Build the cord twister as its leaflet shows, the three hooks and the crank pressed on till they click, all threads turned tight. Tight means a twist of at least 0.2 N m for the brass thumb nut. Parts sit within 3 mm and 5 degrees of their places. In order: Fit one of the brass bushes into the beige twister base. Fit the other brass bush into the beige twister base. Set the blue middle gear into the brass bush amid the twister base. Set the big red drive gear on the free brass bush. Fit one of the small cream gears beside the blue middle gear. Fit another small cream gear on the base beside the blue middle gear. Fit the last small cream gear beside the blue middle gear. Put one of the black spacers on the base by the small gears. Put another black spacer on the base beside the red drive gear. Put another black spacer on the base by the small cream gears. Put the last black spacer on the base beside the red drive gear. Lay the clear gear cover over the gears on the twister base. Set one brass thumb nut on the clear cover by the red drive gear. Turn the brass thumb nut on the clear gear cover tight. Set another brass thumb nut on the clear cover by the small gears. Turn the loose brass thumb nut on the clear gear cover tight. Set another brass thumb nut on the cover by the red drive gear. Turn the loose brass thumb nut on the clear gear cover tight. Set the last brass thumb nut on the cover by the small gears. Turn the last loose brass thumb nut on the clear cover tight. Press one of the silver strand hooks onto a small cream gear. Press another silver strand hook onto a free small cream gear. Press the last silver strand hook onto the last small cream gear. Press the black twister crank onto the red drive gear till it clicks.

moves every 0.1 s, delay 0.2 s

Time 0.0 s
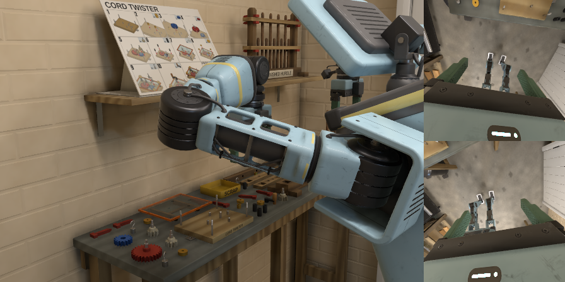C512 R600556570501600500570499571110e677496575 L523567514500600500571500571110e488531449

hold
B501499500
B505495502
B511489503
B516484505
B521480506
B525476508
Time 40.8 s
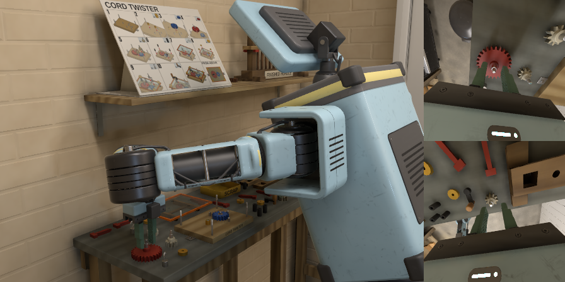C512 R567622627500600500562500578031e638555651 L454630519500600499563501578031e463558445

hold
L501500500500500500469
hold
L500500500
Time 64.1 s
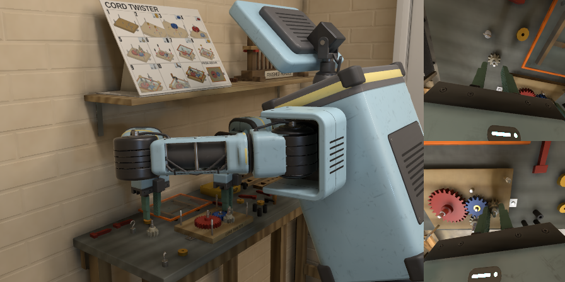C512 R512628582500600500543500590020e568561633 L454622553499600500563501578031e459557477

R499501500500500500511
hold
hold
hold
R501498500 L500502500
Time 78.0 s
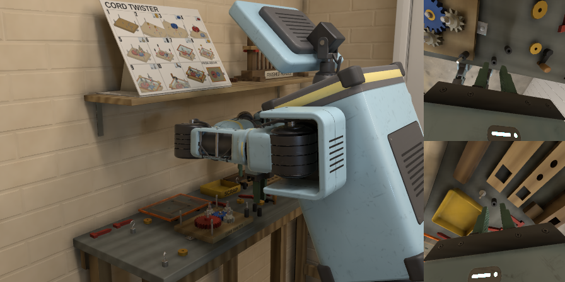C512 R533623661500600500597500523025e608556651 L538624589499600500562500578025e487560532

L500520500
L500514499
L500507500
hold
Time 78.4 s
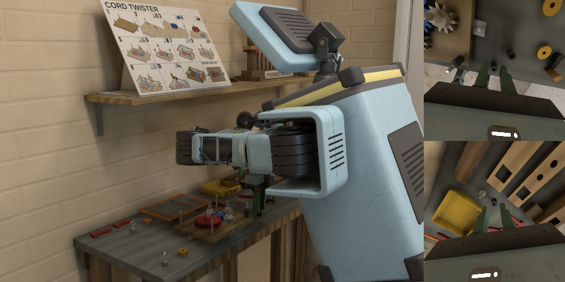C512 R533623661500600500597500524025e608556651 L538632589499600500562501578025e488565532

hold
L500500500500500499475
hold
hold
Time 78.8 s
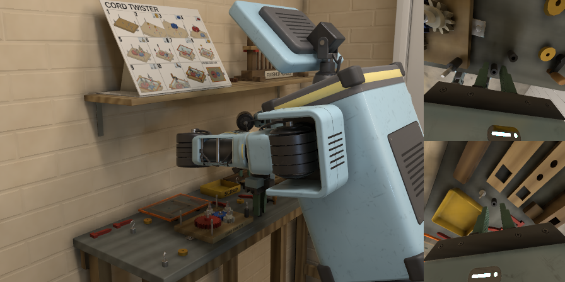C512 R533623661500600500597500524025e608556651 L538634589499600500562501578025e488566532

hold
hold
hold
L500486500
L499472499
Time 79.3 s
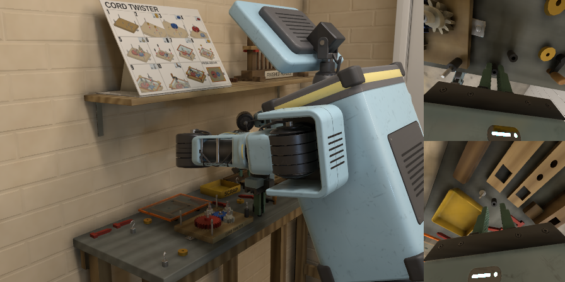C512 R533623661500600500597500524025e608556651 L538634589500600500562500578013e488566532

L495464495e493477497
L491462489e488475492
L482467479
L474476469499500500500
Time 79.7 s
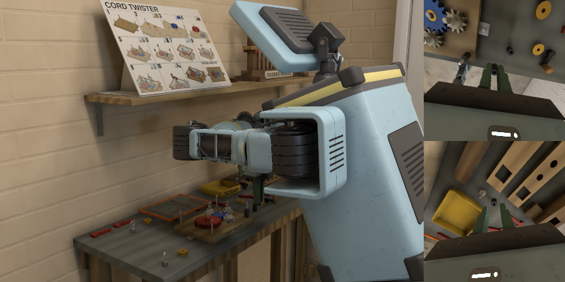C512 R533623661500600500597500524025e608556651 L536622587500600500562500578013e486560531

L467484461
L462491456
L460494454e469493448
L460495452e472493443
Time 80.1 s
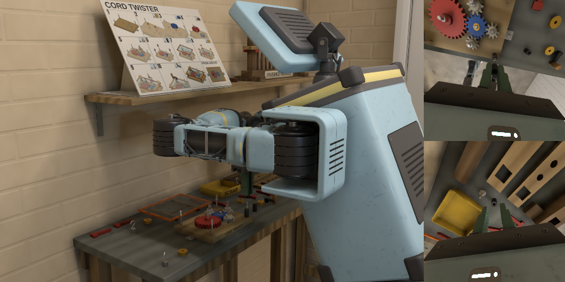C512 R533623661500600500597500524025e608556651 L524612573500600500562500578013e474554519

L460496452e477496440
L461499454e482498438
L467505462
L476512472
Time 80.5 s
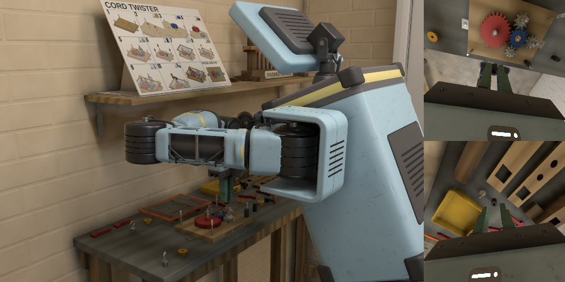C512 R533623661500600500597500524025e608556651 L507610551500600500562500578013e462552493

L487515485
L496515495
L499513500
L500511500
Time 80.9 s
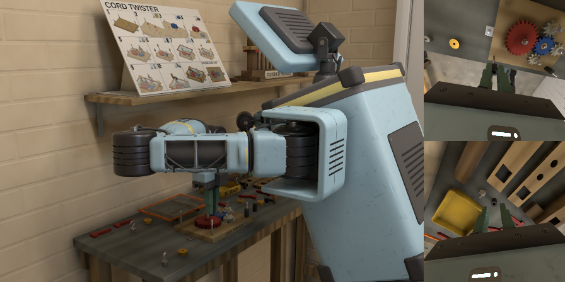C512 R533623661500600500597500524025e608556651 L498615541500600500562500578013e459554476

L500506500
L500502500
hold
hold
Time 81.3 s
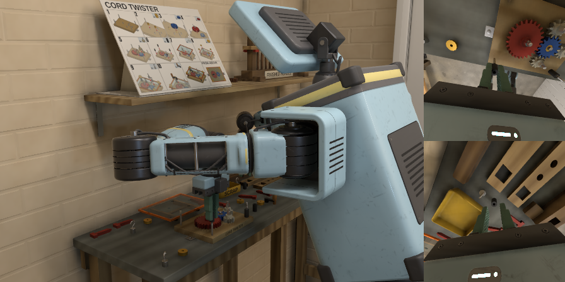C512 R533623661500600500597500524025e608556651 L498619541500600500562501578013e459557476

L500508500
L500515500
L500512500
hold
hold
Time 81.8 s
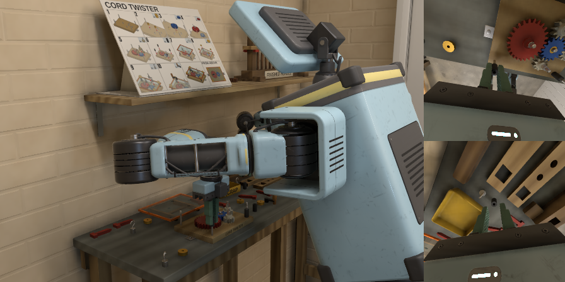C512 R533623661500600500597500524025e608556651 L498623541500600499562501578013e459559476

hold
L500506500
L500513500
L500516500
L500514500
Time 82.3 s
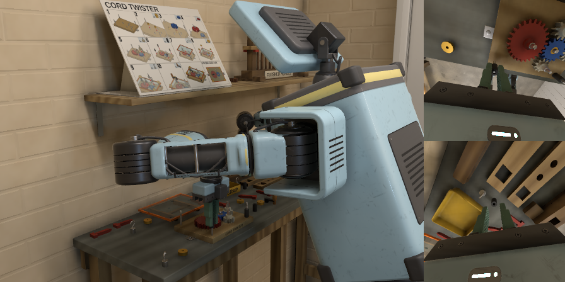C512 R533623661500600500597500524025e608556651 L498624541499600500562501578013e459560476

L501509500
hold
hold
L500501500500500500512
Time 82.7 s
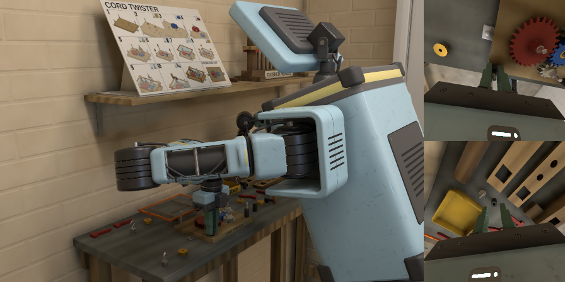C512 R533623661500600500597500524025e608556651 L498630541499600499562501578013e460563476

hold
hold
hold
R500501500500501500500 L500497500
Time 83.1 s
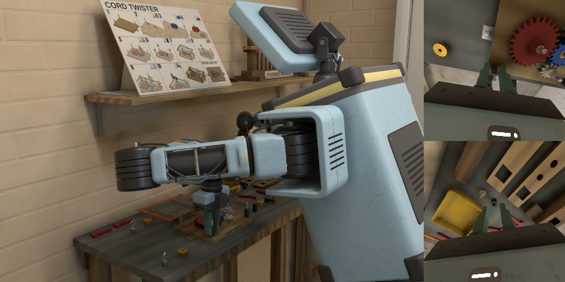C512 R533623661500600500597500524025e608556651 L498630541499600500562501578025e460563476

R500508499500505500500 L500485500e499488500
R499515498500509500500 L499473501
R500521498500509500500 L497470503
R500523499500506500500 L493474505
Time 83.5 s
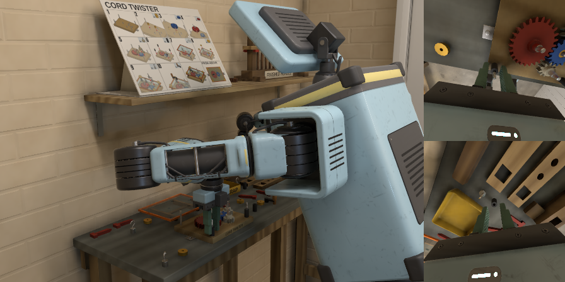C512 R533625661500600500598500520025e607557651 L498627541499600500562501578025e459561476

R500517500500503500500 L486481510
R500510500 L483488512
R500505500 L489495508
L497499503
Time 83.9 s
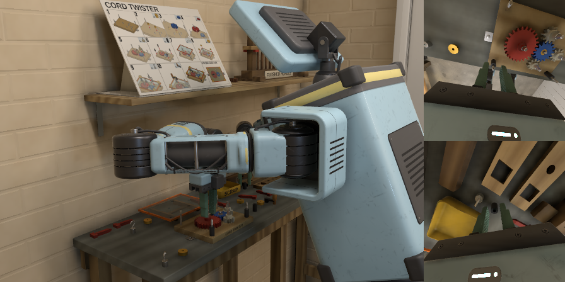C512 R532633660500600500599500511025e606561651 L495616543499600500562501578025e459555476

hold
R500500500500500500475 L500500500
R500500500
hold
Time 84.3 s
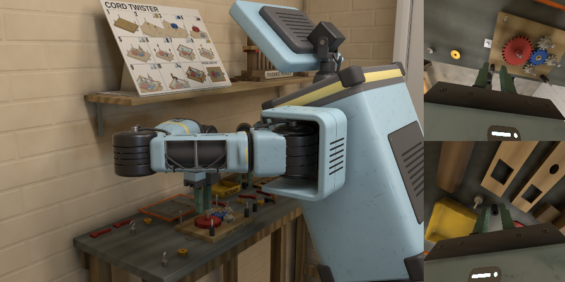C512 R532634660500600500599500511025e606561651 L492614545499600500562501578025e459554476

hold
hold
hold
R500487500
R500473499
